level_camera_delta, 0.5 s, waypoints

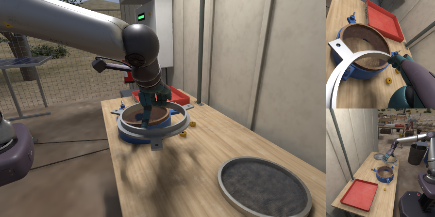R -45 229 477, -1 100 1, 16 0 99, 96, tips 16 -30 111, 21 130 107, 4 130 108, -12 129 105, -30 124 85. Base. Camera 1162, -2 39 92, 100 4 0

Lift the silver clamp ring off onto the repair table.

R521582426499486501500t508473470i500506495m498513492r497518483l500501499 B500499500
